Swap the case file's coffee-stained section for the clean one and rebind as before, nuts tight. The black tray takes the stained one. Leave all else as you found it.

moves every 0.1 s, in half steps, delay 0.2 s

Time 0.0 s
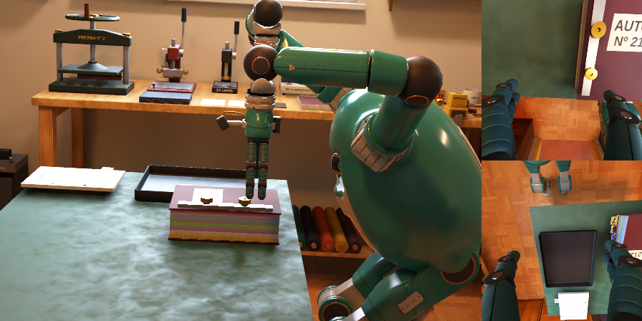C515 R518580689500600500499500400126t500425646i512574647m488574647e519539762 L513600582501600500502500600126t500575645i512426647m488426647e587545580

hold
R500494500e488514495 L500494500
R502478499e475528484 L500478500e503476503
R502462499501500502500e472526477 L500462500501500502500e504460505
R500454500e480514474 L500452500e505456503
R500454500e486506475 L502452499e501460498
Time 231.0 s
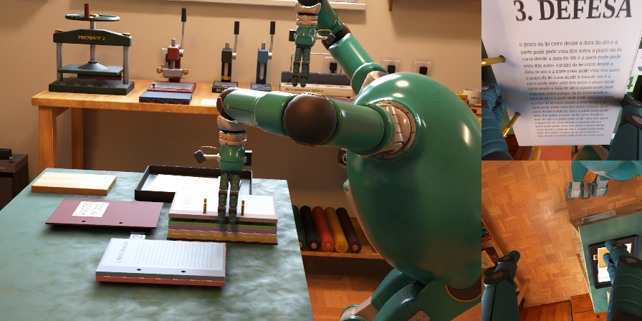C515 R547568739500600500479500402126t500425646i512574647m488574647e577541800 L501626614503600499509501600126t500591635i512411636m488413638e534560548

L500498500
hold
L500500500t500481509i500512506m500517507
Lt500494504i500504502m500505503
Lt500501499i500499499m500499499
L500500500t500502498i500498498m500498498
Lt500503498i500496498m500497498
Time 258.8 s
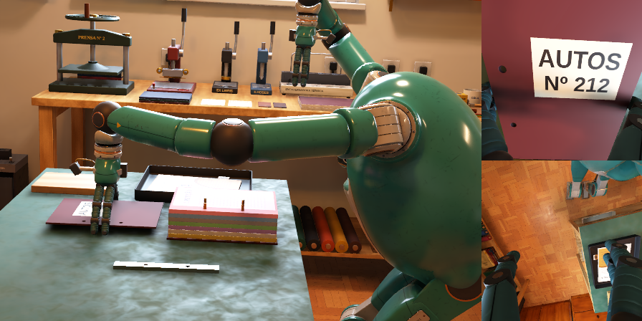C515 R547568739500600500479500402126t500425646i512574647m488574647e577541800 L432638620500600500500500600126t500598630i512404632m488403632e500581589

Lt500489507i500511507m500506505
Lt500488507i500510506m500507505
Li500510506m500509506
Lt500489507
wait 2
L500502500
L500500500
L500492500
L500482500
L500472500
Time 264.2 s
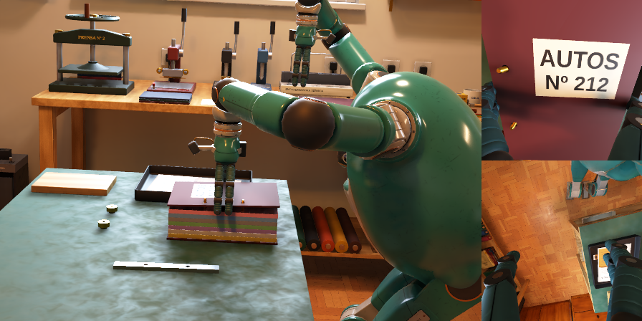C515 R547568739500600500479500402126t500425646i512574647m488574647e577541800 L497621614501600501501499600126t500596631i512407635m488406634e533562548

L500508500
hold
Lt500490506i500510505m500505503
hold
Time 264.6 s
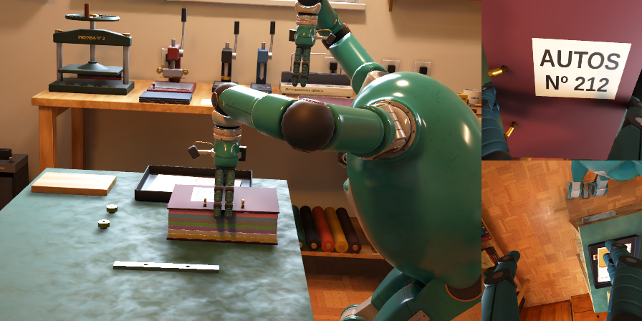C515 R547568739500600500479500402126t500425646i512574647m488574647e577541800 L497623614501600501501499600126t500596631i512406635m488406634e533563548

L500500500t500492505i500507504m500504502
Lt500498502i500502502m500501501
L500502500t500501499i500499500m500499500
Lt500502498i500498499m500498499
Lt500503497i500496498m500497498
Lt500504496m500495497
Lt500504497m500495497
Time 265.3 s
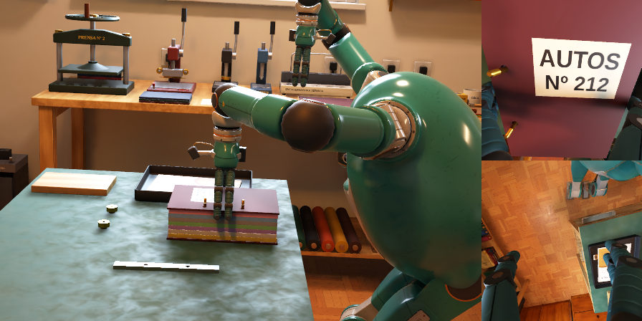C515 R547568739500600500479500402126t500425646i512574647m488574647e577541800 L497623614501600501501499600126t500598629i512405633m488404633e533563548

L500490500i500498498m500496497
L500478500i500497498
L500464500i500497498
L500454500i500498498
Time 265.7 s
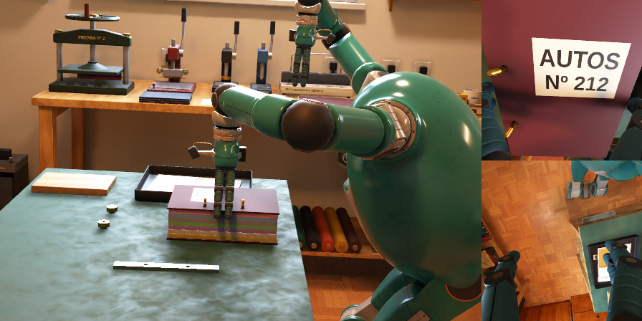C515 R547568739500600500479500402126t500425646i512574647m488574647e577541800 L497623614501600501501499600126t500602626i512401631m488399630e533563548

L500448500
L500450500
L500460500
L500472500
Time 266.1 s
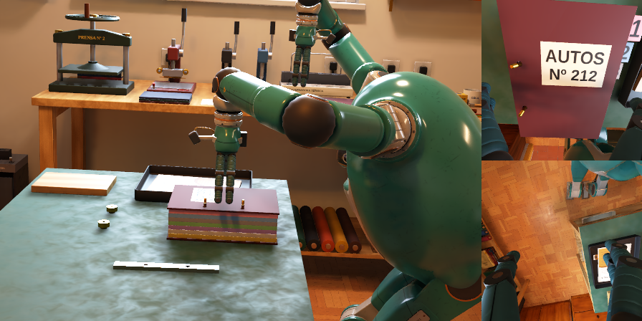C515 R547568739500600500479500402126t500425646i512574647m488574647e577541800 L497613614501600501501499600126t500602626i512398629m488399629e533560548

L502486499
hold
L500500500
hold
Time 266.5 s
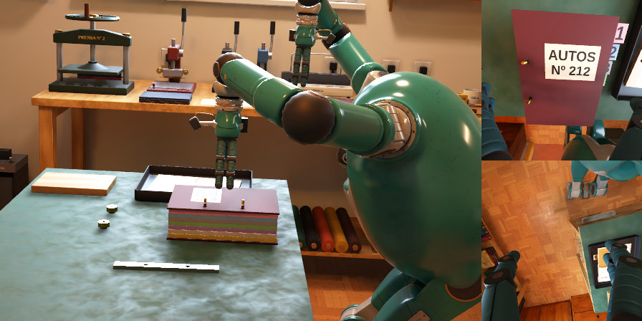C515 R547568739500600500479500402126t500425646i512574647m488574647e577541800 L497607614501600501501499600126t500602626i512399629m488399629e533559549

hold
Lt500496503i500503502m500502502
Lt500488510i500512509m500511509
Lt500479516i500521514m500521514
Lt500477516i500524515m500524515
Lm500518510
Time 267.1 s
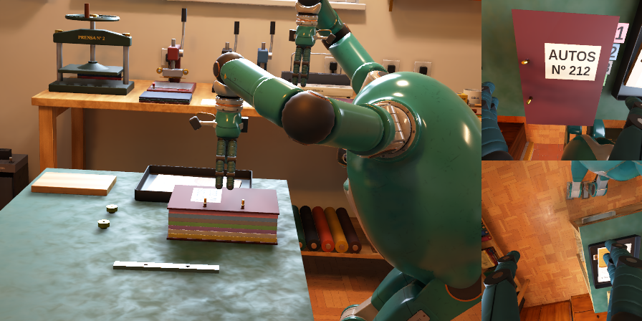C515 R547568739500600500479500402126t500425646i512574647m488574647e577541800 L497607614501600501501499600126t500595632i512405634m488404634e533559549

hold
hold
hold
L494500487t500495500i500505500m500505500
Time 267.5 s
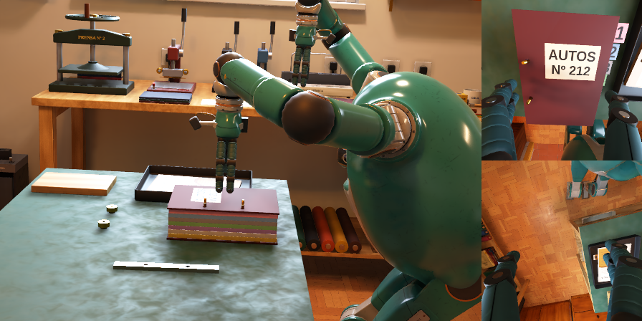C515 R547568739500600500479500402126t500425646i512574647m488574647e577541800 L497607614501600501501499600126t500576645i512425646m488425646e533559549

L488500472499500502500t500488500i500512500m500512500
L479500450t500488500i500512500m500511500
L469500428t500490500i500511500m500511500
L462500411t500493500i500511500m500511500
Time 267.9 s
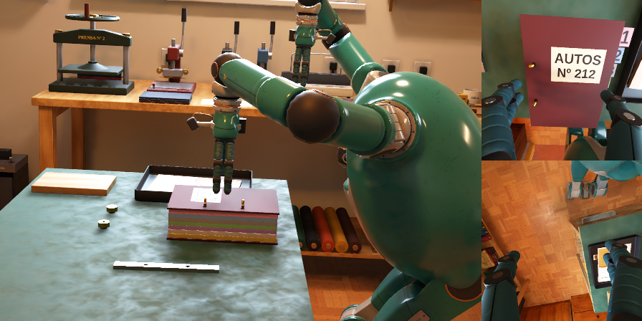C515 R547568739500600500479500402126t500425646i512574647m488574647e577541800 L495607610500600500501500600116t500567646i512434647m488434647e535558548

L459500401t500494500i500511500m500511500
L456498398500498500500t500495500i500511500m500511500
L457498400t500494500i500511498m500511499
L457502402t500493500i500511494m500511495
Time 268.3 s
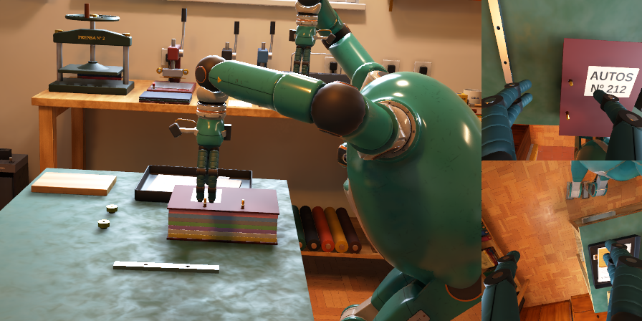C515 R547568739500600500479500402126t500425646i512574647m488574647e577541800 L487607590500600501501499600093t500558646i512448647m488447647e545554544

L458506404498500501500t500492500i500512489m500511490
L462520411t500491499i500513486m500513485
L465534421t500491495i500511489m500511488
L472550437t500491492i500510494m500510493
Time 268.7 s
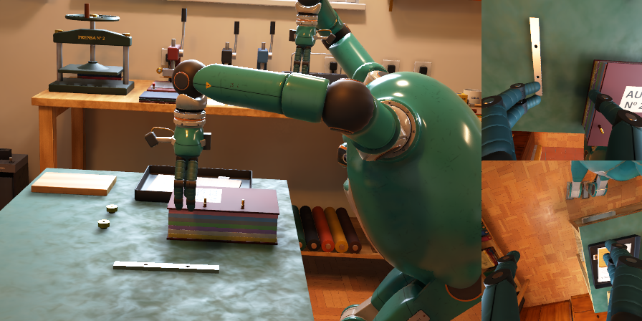C515 R547568739500600500479500402126t500425646i512574647m488574647e577541800 L478608569500600501500499600070t500549646i512463639m488462640e548552543

L478562454498498501500t500491489i500502498m500503498
L485566471t500488488i500503500m500504500
L493566483t500490492i500502500
L496554493t500492495
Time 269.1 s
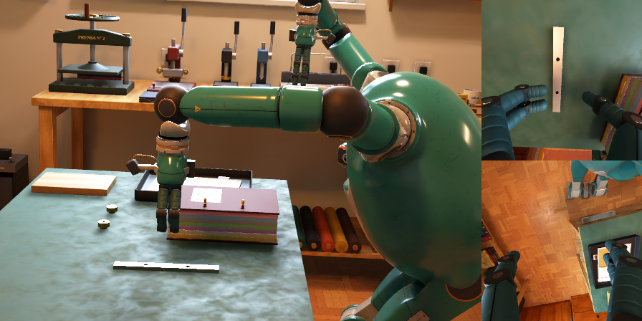C515 R547568739500600500479500402126t500425646i512574647m488574647e577541800 L473620557501600500499500600047t500537636i512473631m488472631e546555543

L499538496t500501502i500502499m500502499
L500518500t500496501i500508497m500508497
Lt500499500i500501500m500500499
Lt500497498i500499501m500498501
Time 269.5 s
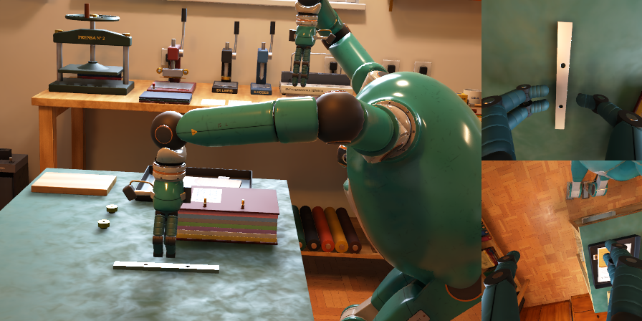C515 R547568739500600500479500402126t500425646i512574647m488574647e577541800 L472630555500600500499500600037t500530631i512475630m488475630e545558543

L500500500
Lm500498501
Li500499500
hold
hold
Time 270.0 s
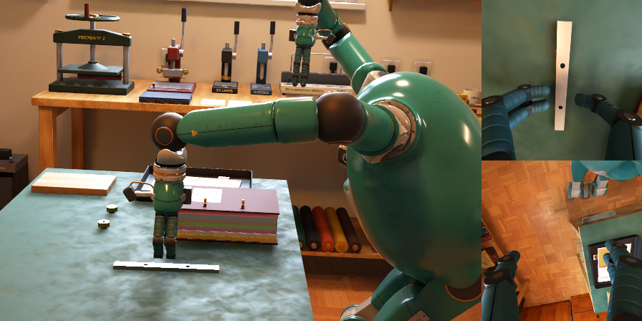C515 R547568739500600500479500402126t500425646i512574647m488574647e577541800 L472630555500600500499500600034t500526629i512475631m488475631e545558543

L500506500
L500516500
L500526500
L500530500
L500524500
L500518500
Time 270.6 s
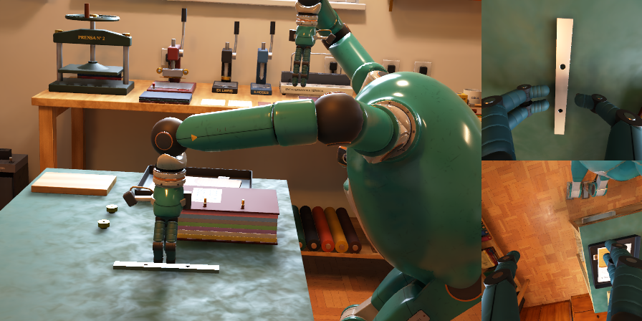C515 R547568739500600500479500402126t500425646i512574647m488574647e577541800 L472633555500600500499500600034t500526629i512475631m488475631e544558543

L500510500
hold
hold
L500500500502498501500t500495500i500504500m500504500
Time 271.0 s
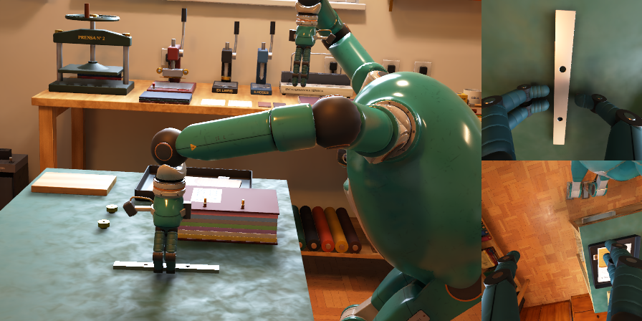C515 R547568739500600500479500402126t500425646i512574647m488574647e577541800 L472637555500600500499500600034t500526629i512475631m488475631e544560543

Li500505500m500505500
L499500498500500500500t500495500i500505500m500505500
Lt500497500i500505500m500505500
Lt500498500i500505500m500505500
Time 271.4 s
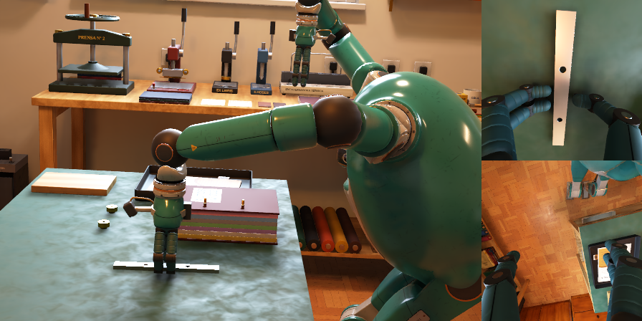C515 R547568739500600500479500402126t500425646i512574647m488574647e577541800 L472637555500600501499499600027t500522629i512479631m488478631e544559543

Lt500498500i500505500m500505500
Lt500497500i500505500m500505500
Lt500496500i500505500m500505500
Lt500496500i500505500m500505500
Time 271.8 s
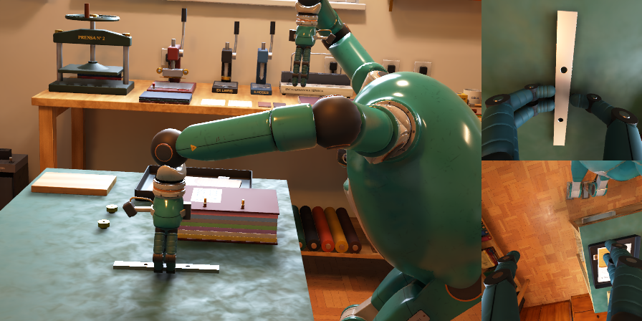C515 R547568739500600500479500402126t500425646i512574647m488574647e577541800 L472637555500600500499500600019t500520630i512484631m488484631e544560543

L500502500t500499499i500501499m500501499
Lt500498497i500502498m500502498
hold
Lt500496498i500504499m500504499
hold
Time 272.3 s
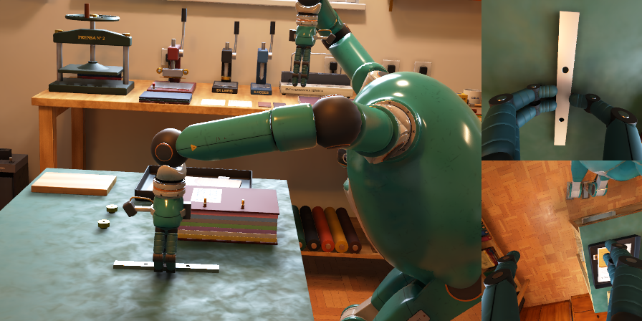C515 R547568739500600500479500402126t500425646i512574647m488574647e577541800 L472637555500600500499500600016t500519630i512486631m488486631e544560543

hold
L500500500
L500498500
L500494500
L500488500
L500480500
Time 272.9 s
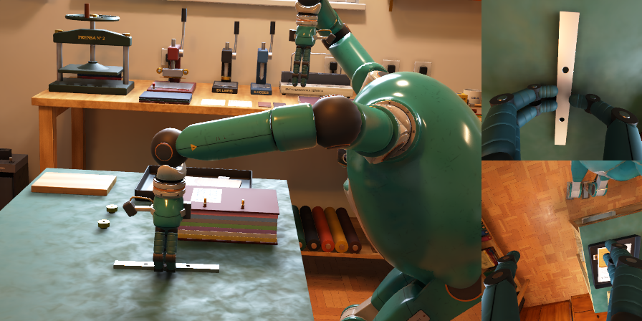C515 R547568739500600500479500402126t500425646i512574647m488574647e577541800 L472637555500600500499500600014t500518629i512487631m488487631e544560543

L500472500t500495498i500504498m500504498
L501460502
L503448503t500494497i500505497
L509430510t500493497i500506497m500505497
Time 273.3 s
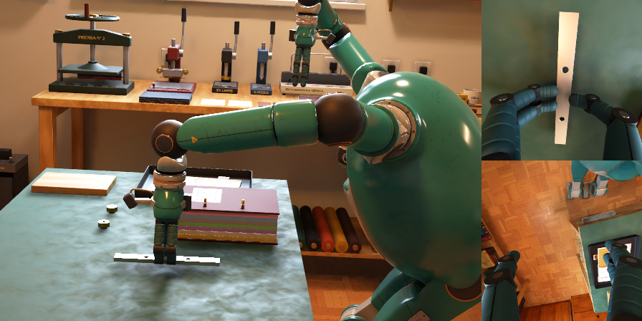C515 R547568739500600500479500402126t500425646i512574647m488574647e577541800 L472632555500600500499500600014t500518630i512487631m488487631e544558543

L514418519
L525420536t500492496i500507497m500506497
L538430552
L548448567t500491495i500507496m500507496
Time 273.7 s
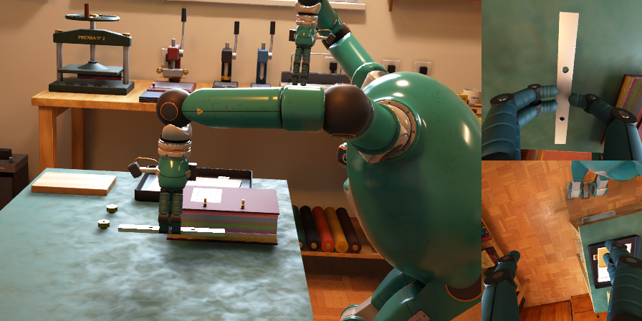C515 R547568739500600500479500402126t500425646i512574647m488574647e577541800 L474617558500600500499500600014t500518630i512487631m488487631e547554543

L554466580500502500500
L560484587t500490494i500508495m500508496
L561496589
L557502581501502498500
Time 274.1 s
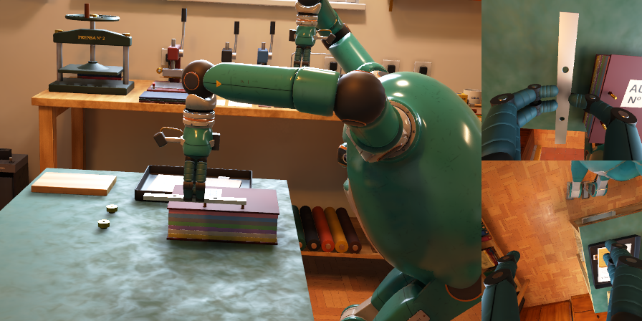C515 R547568739500600500479500402126t500425646i512574647m488574647e577541800 L485607574499600500500500600014t500518630i512487631m488487631e553549543

L547506570
L530516546
L513522523
L504518507
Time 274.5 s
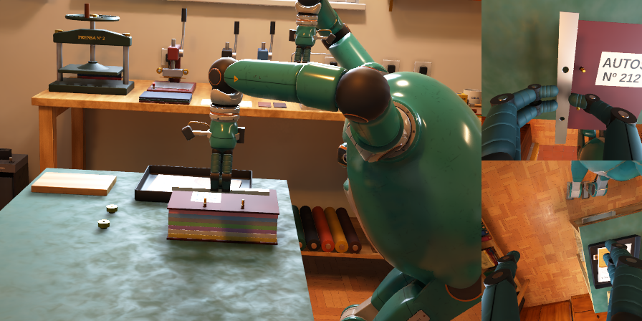C515 R547568739500600500479500402126t500425646i512574647m488574647e577541800 L496608590500600500501500600014t500518630i512487631m488487631e555547543

hold
hold
hold
hold
L499502511
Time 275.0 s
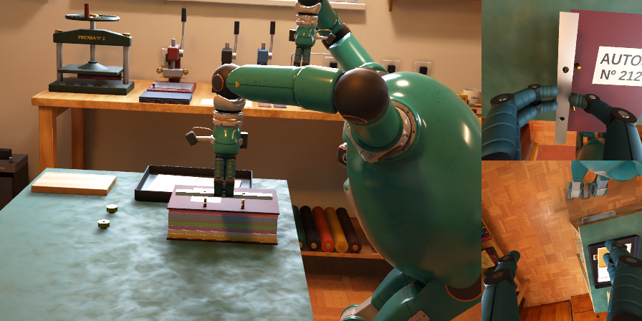C515 R547568739500600500479500402126t500425646i512574647m488574647e577541800 L497610592500600500501500600014t500518630i512487631m488487631e554547543

L500504523501500502500
L501510527
L500512521
L499516513
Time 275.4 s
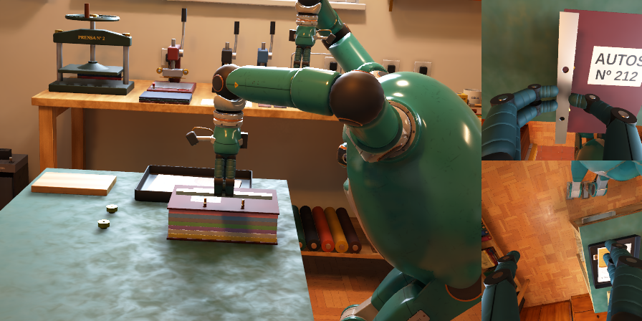C515 R547568739500600500479500402126t500425646i512574647m488574647e577541800 L497611595499600500501500600014t500518630i512487631m488487631e552549543

L501516504
hold
L500502500
hold
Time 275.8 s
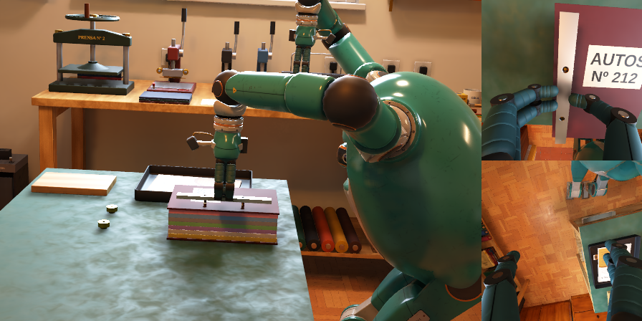C515 R547568739500600500479500402126t500425646i512574647m488574647e577541800 L497614597499600501501499600014t500518630i512487631m488487631e550551543

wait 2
L500502500
hold
L500506500
L500510500
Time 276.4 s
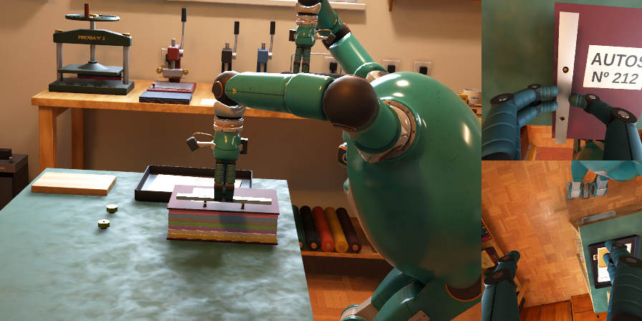C515 R547568739500600500479500402126t500425646i512574647m488574647e577541800 L497615597499600501501499600014t500518630i512487631m488487631e550551543

L500514500
L501514502
hold
L500502500
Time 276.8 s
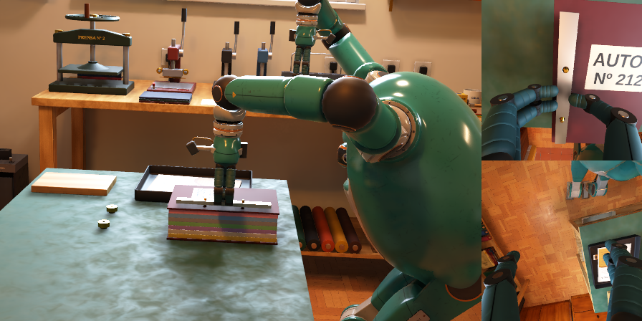C515 R547568739500600500479500402126t500425646i512574647m488574647e577541800 L497617597500600500501500600014t500518630i512487631m488487631e549551543

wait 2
L500500500t500494497i500504498m500504498
Lt500499500i500501500m500501500
L500502500t500502500i500498500m500498500
Lt500503500i500497500m500497500
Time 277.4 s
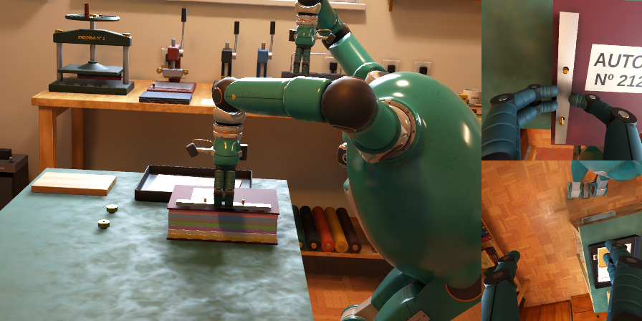C515 R547568739500600500479500402126t500425646i512574647m488574647e577541800 L497618597499600501501499600014t500518630i512487631m488487631e549551543

Lt500505500i500494500m500494500
L500498500t500509500i500489500m500489500
L500490500t500506500
L500478500t500503499
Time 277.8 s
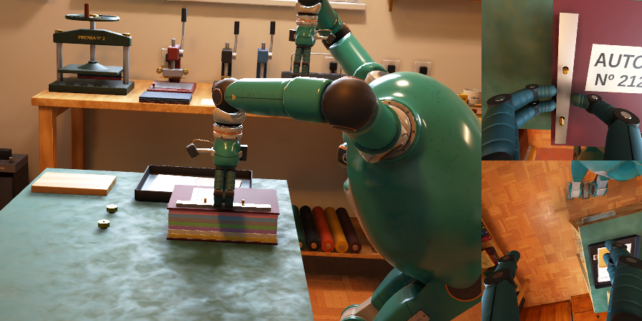C515 R547568739500600500479500402126t500425646i512574647m488574647e577541800 L497618597499600501501499600021t500522630i512483631m488483631e549551543

L500462500
L500454500
L500460500
L500472500500502500500
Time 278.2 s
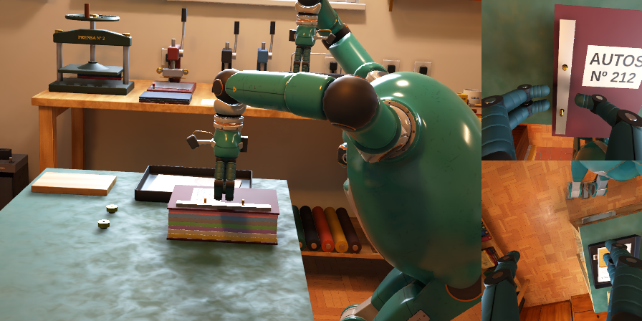C515 R547568739500600500479500402126t500425646i512574647m488574647e577541800 L497612597499600501501499600034t500526629i512476631m488475631e550551543

L500486500
hold
hold
L500500500
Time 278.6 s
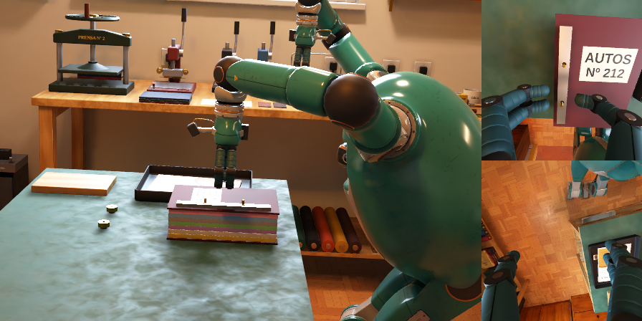C515 R547568739500600500479500402126t500425646i512574647m488574647e577541800 L497607597499600501501499600034t500526629i512475631m488475631e550550543

hold
Lt500502502i500498502m500498502
Lt500511511i500488510m500488510
Lt500524516i500470516m500470516
Lt500537514i500463514m500463514
Lt500534506i500468506m500468506
Lt500524500
Lt500513498i500489498m500489498
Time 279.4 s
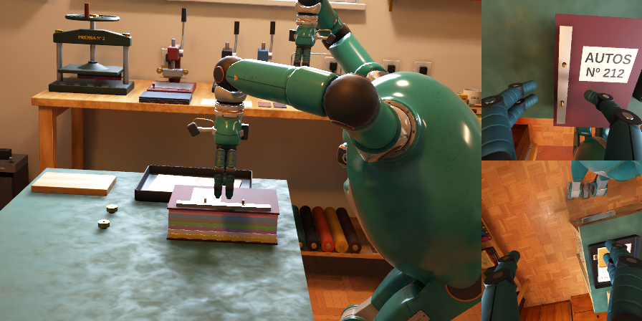C515 R547568739500600500479500402126t500425646i512574647m488574647e577541800 L497607597499600501501499600085t500550646i512448647m488448647e550550543

Lm500494499
Li500496499
Li500498500m500498500
L500492500t500490500i500509500m500509500
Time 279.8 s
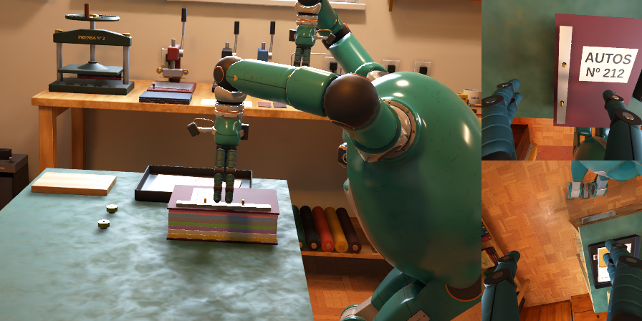C515 R547568739500600500479500402126t500425646i512574647m488574647e577541800 L497607597499600501502499600126t500575645i512428647m488428647e550550543

L500482500t500487500i500513500m500512500
L489474505499502498500t500488500i500512500m500511500
L470474517499510498500t500491500i500511500m500511500
L446482530500518500500t500494500i500512500m500511500e421552521
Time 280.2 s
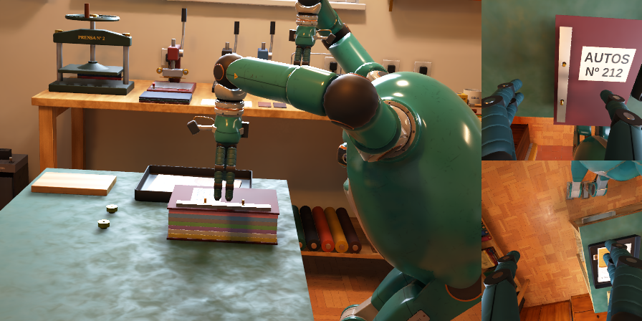C515 R547568739500600500479500402126t500425646i512574647m488574647e577541800 L497605597499600501501499600115t500567646i512435647m488434647e550550543

L422492541500524500500t500494500i500512500m500511500e401556539
L410498549498530501500t500494500i500511500m500511500
L407500552498530501500t500493500i500512500m500511500
Re500500500 L409500551501530502500t500493500i500512500m500511500e417522567
